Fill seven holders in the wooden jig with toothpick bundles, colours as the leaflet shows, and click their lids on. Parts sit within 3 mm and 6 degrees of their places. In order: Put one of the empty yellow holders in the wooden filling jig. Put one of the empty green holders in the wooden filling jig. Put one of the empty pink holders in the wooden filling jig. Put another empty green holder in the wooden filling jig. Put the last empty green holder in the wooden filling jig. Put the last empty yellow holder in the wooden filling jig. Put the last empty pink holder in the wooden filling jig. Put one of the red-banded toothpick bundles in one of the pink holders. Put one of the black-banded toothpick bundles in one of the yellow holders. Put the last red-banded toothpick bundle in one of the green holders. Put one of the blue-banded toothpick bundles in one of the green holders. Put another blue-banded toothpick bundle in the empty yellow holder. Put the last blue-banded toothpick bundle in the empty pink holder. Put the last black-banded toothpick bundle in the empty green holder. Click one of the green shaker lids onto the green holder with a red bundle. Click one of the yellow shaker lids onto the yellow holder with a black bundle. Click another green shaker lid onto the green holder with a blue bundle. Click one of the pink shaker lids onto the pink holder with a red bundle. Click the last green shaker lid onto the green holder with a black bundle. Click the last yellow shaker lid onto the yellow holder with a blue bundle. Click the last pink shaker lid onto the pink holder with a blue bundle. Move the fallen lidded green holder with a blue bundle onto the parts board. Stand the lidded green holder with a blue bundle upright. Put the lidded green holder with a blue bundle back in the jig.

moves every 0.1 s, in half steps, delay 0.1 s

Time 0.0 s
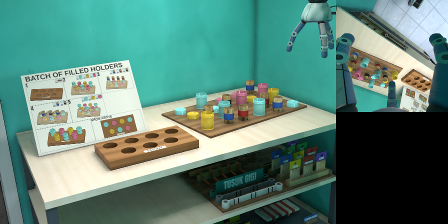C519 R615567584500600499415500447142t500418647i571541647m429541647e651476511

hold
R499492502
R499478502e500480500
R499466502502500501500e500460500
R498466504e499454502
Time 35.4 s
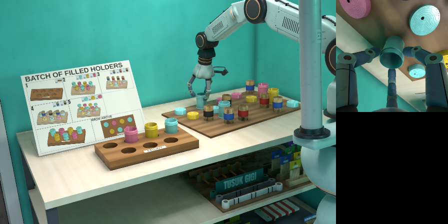C519 R528632686490598516439506421048t500468646i527515647m471516646e578534610

Rt500504500i495497500m504498500
Rt500501500i498499499m501499500
Rt500504499i493496497m506496498
Rt500509497i488493495m512493496
R500498500t500511496i486492494m515492494
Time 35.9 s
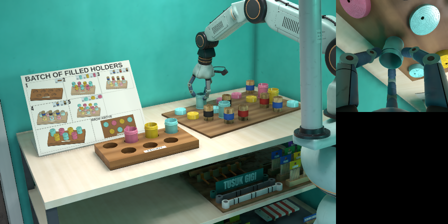C519 R528632686490598516439506421044t500469647i525514647m473515647e578534610

R500484500
R500464500
R501436498m513492495
R499418497
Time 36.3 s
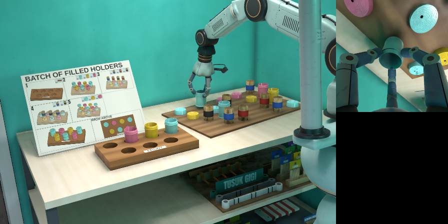C519 R528627686490598516439506421043t500470646i524513646m474515646e579529609

R492422489
R480444474500498500500
R459466448500494500500
R441482426500492500500
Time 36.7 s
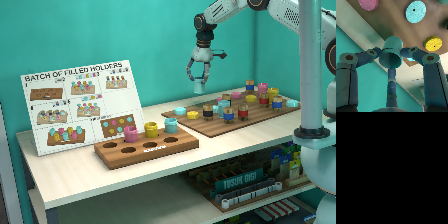C519 R525612682489598516440507420043t500470646i524513646m474515646e578520603

R432492417500490500500
R432498412501486503500
R431502411501482503500
R431500411501480503500
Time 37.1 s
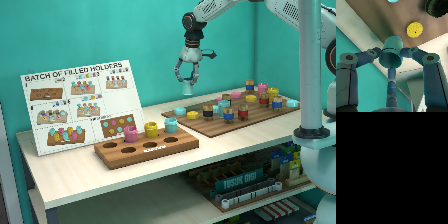C519 R511610663487598516448507415043t500470646i524513646m474515646e572513594

R431500411501480503500
R431500411501478503500
R431500411501476503500
R432500412500476504500
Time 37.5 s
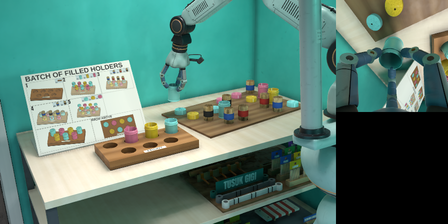C519 R495611644483597515462507408043t500470646i524513646m474515646e566510585

R432500412502476505500
R432500412503476504500
R431500414501476503500
R430500413501476503500
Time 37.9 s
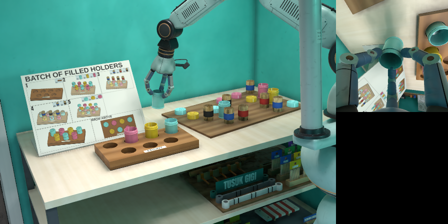C519 R480610624478597513479508403043t500470646i524513646m474515646e560510577

R433500415503478504500
R432500412502478505500
R432500412500480504500
R432500412501482503500
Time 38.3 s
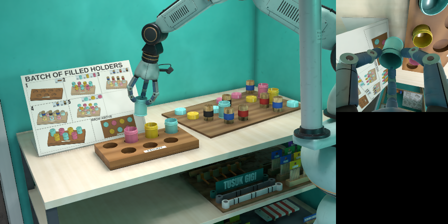C519 R465610605473596510496509401043t500470646i524513646m474515646e554513569

R431502414501484503500
R433502415501486503500
R436508418501490503500
R443518426499492502500
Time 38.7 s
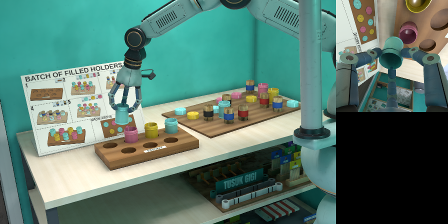C519 R450611586471595508507511401043t500470646i524513646m474515646e546520560

R463538452
R483554480
R494552495
R498538499
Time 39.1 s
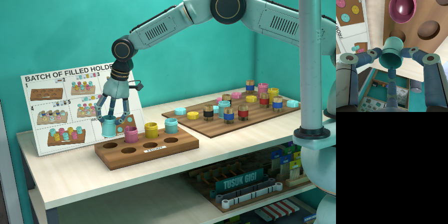C519 R444620578471595507509510401043t500470646i524513646m474515646e541529557

R502520501
R502508501
hold
hold
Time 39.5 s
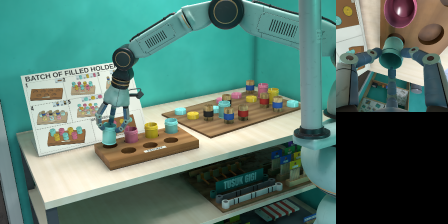C519 R443624578471595507509510401043t500470646i524513646m474515646e541530558

R500500500502500501500
R503502499
R503506499
R502508501
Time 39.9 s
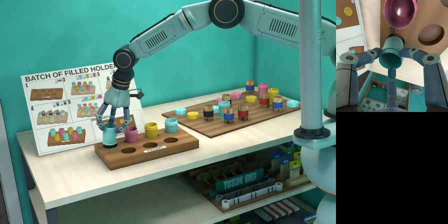C519 R444624578470595508509511401043t500470646i524513646m474515646e541530557

R500510500
R500510500
R501508498
R503506499
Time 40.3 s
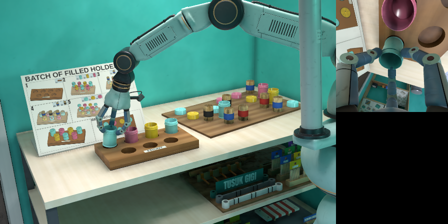C519 R444626578470595508509511401043t500470646i524513646m474515646e540531557

R503506499
R502508501
R500510500499500497500i487494495m512491495
R495508502499500493500
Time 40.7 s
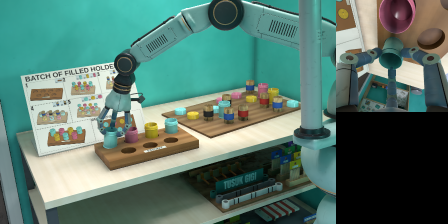C519 R444628578471595507509511401043t500470646i524514646m474515646e540532558

R492508503498500490500
R490510502496500489500
R492508503497500487500
R495508502498500490500
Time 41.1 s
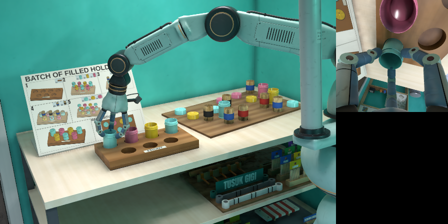C519 R443630578479598506510508401043t500470646i524514646m473514646e537542557

R496510500499500493500
R497510501498500495500i488492495m513492494
hold
hold
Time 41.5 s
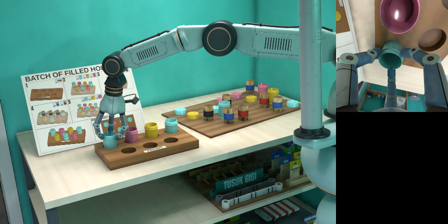C519 R442631578483598505510506401043t500470646i524513646m473514646e536550557

hold
R500498500t500509497i490494496m510494496
R500494500t500503499i496498499m504498499
R500482500t500499500i501500500m499500500
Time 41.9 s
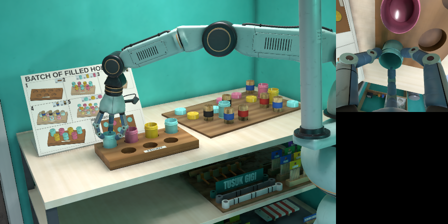C519 R442631578483598505510506401043t500470646i524513646m473515646e536549557

R502468501t500497500i503501500m498501500
R515458510t500495500i504502500m496502500
R531458522500502500500t500490500i511507500m491505500
R557472542499506497500t500493500i509506500m494504500
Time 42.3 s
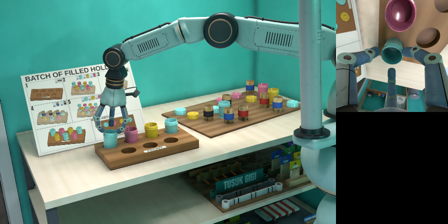C519 R445623580483598505510507401055t500463646i530516647m468517646e538539559

R581486557499508497500m496503501
R592494562499510497500
R595498566497514496500
R593502565496516496500
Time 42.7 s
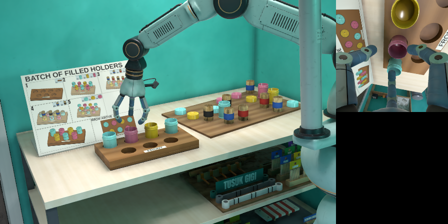C519 R465621594485599505502505400066t500459646i536520647m464520647e548520566

R590500566496518494500
R592498566498520495500
R594500567498520495500
R593500565496522494500
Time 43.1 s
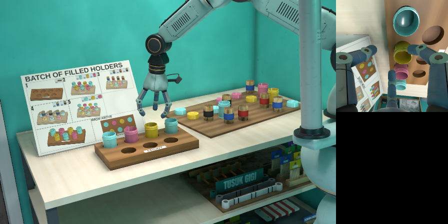C519 R485621608488599505488503401066t500459646i536520647m464520647e558511574

R591500564496522494500
R590500566496522494500
R590500566496522494500
R591500564496522494500
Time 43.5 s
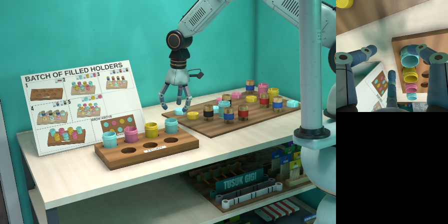C519 R505621622493600503471501404066t500459646i536520647m464520647e567506581

R591500564496522494500
R592500566498520495500
R590500566498518495500
R593500565498518495500
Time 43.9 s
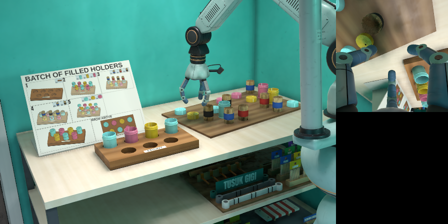C519 R526621637496600502456500410066t500459646i536520647m464520647e576504588

R591500564498516495500
R587506562498512495500
R581512557499510497500
R556520540499508497500
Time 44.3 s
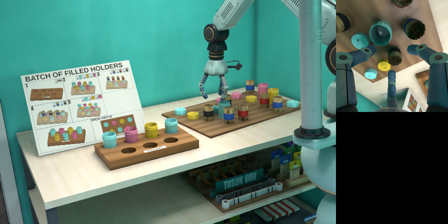C519 R545623650499600500447500415066t500459646i536520647m464520647e585504596

R529524522
R511516510501502498500
hold
hold
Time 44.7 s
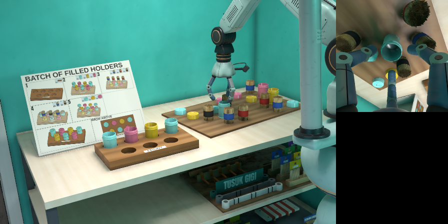C519 R549626653500600500445500416066t500459646i536520647m464520647e586506598

hold
R503514499t500504500i496498500m505497500
R504528500
R504528500t500505500i496498500m505497500
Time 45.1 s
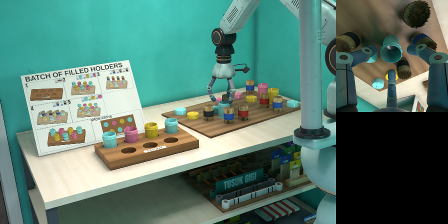C519 R550629653500600500445500416060t500462646i533519647m468518647e585508599

R502518501t500505500i495497500m505497500
R500510500t500504500m505497500
Rt500504500i495497500m505497500
Rt500504500i495497500m505497500
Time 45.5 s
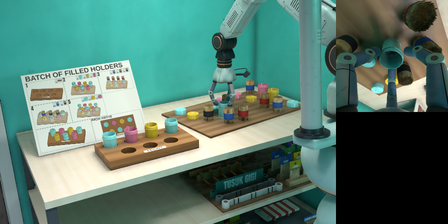C519 R550631653500600500445500416048t500468646i528516647m473515647e585509600

Rt500504500i495497500m505497500
Rt500502500i498499500m502499500
Rt500503499i495497498m506497498
Rt500508497i489494495m511494495
R500498500t500511496i486492494m515491493
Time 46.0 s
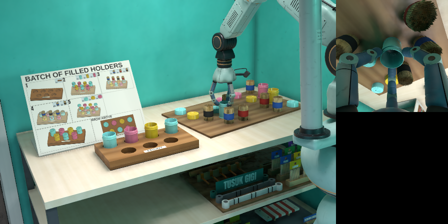C519 R550631653500600500445500416042t500470646i526515646m476514647e585509600

R500486500
R500468500m514492494
R500440500m514493494
R499420497
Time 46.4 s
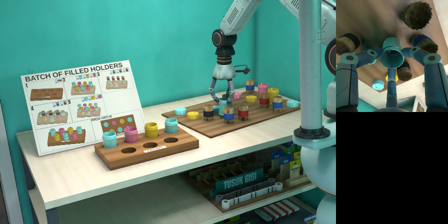C519 R550624653500600500445500416041t500470646i525514646m476513646e586505597

R493422492
R485442481
R463464461
R442480437499500502500
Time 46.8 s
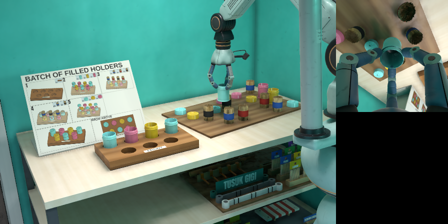C519 R546611649500600501445500416041t500470646i525514646m476513646e587498591

R433492424500500504500
R428498421500502504500
R428500421500502504500
R430500422500502504500
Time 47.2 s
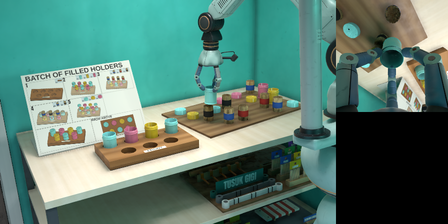C519 R530610632497600501445500417041t500470646i525514646m476513646e582495583

R430500420500502504500
R429500419499500506500
R427500418501500507500
R428500421501502507500
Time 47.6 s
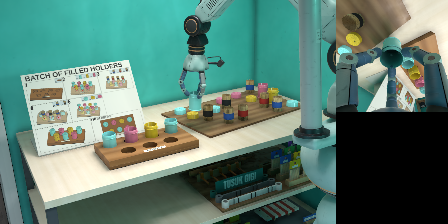C519 R515610614494600502444498417041t500470646i525514646m476513646e576494575

R428500421
R430500422500502504500
R430500420501502507500
R429500419
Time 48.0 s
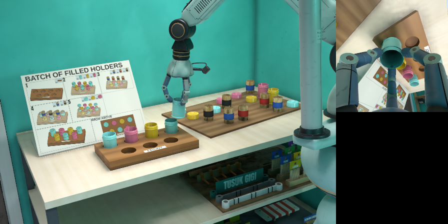C519 R499610597490599503443497418041t500470646i525514646m476513646e569495567

R428500421500500504500
R430504422500500504500
R434512426500500504500
R444520438
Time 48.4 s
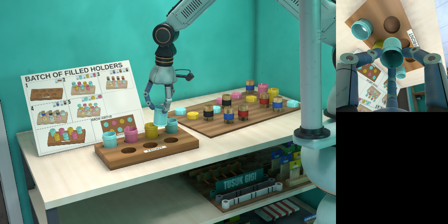C519 R484611580488599504442496418041t500470646i525514646m476513646e561499560

R465538462m513492495
R486552484
R497550496
R500536500
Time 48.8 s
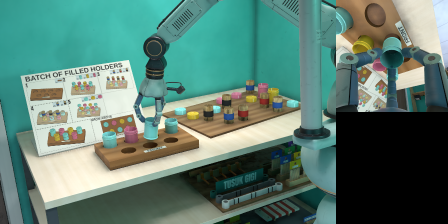C519 R479621575487599504442496418041t500470646i525514646m476513646e555505558

R500520500
R500506500
hold
hold
hold
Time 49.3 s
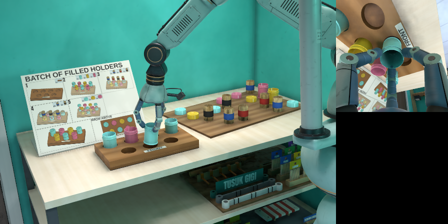C519 R479623575487599504443496418041t500470646i525514646m476513646e554507559

R497502501502500501500
R494504499
R494508499502500501500
R498510499
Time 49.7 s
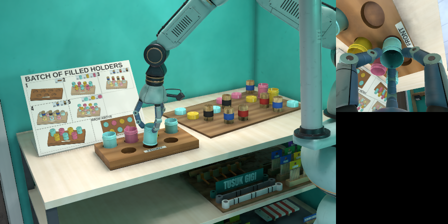C519 R478624575486599505443496418041t500470646i525514646m476513646e553508558

R500508500
R500506500
R502506501
R503506499
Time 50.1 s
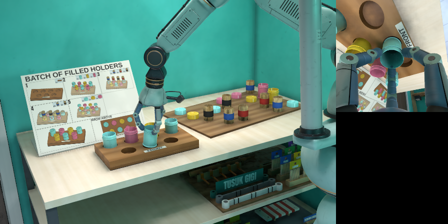C519 R478626575486599505443496418041t500470646i525514646m476513646e553508558

R503508499501500498500
R500510500
R497510501498500495500
R495508502496500489500
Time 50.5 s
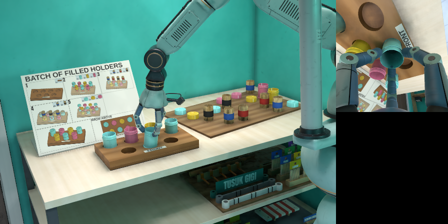C519 R478628575488599505442497418041t500470646i525514646m476513646e551510559

R490508502496500489500
R490510502496500489500
R494510504498500490500
R495510502497500492500
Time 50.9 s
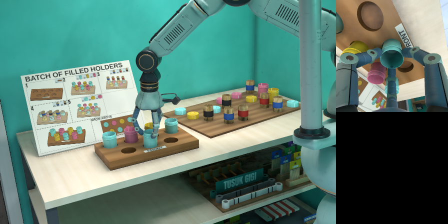C519 R477630575497600503442500418041t500470646i525514646m476513646e548516559

R496508500498500495500
R497506501500500496500
R500502500
hold
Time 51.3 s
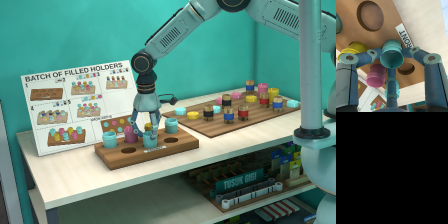C519 R476631575500600502442502418041t500470646i525514646m476513646e546519559

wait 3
R500500500t500506498i493496497m508496497
R500496500t500501500i499500500m501500500
R500482500t500498500i502501500m498501500
R503470504t500496500i503502500m497502500
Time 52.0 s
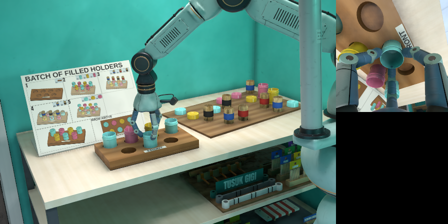C519 R476630575500600502442502418043t500470646i526515646m475514647e547518559

R520466519500502500500t500491500i508504500m490505500
R540470536t500490500i508505500m490506500
R561480553500502500500t500494500
R577492566500504500500
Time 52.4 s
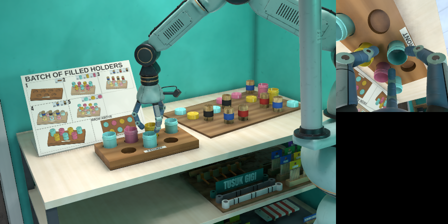C519 R482624580500600502442502419063t500460646i534519646m466519647e553510563

R585498572m499501500
R582500573498506499500
R582500573498508499500
R583500571501508498500
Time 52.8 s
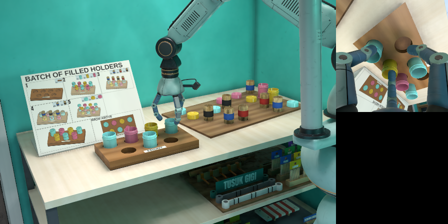C519 R500623596499600501438500421066t500459646i535521646m464520647e563503571

R585500572501508498500
R583500571501508498500
R582500573501508498500
R581500570500508500500
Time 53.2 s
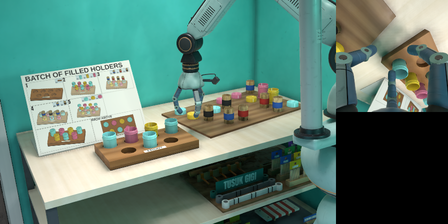C519 R519623612500600501434501425066t500459646i535521646m464520647e572499578

R581500570500510500500
R583500571501510498500
R584500574501510498500
R582500573501512498500
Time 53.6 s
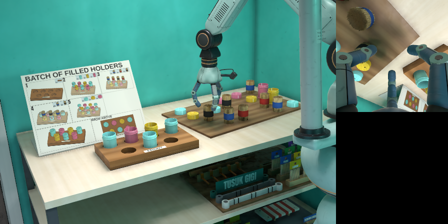C519 R537623627500600501429500430066t500459646i535521646m464520647e581497586

R583500571500512500500
R583500571500510500500
R581500570501510498500
R583500571501510498500
